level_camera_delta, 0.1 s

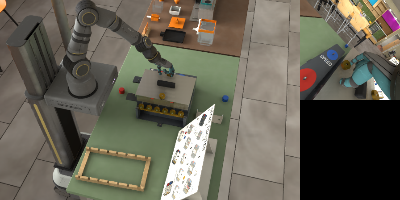R 41 1288 1246, 0 100 0, 96 0 -26, 29, tips 13 12 105, 14 72 105, 5 37 62. Base. Camera 1458, -2 77 64, 100 3 0

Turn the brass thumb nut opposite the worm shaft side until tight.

R476500508500500500498t500499500i498496500m500500500 B500500500
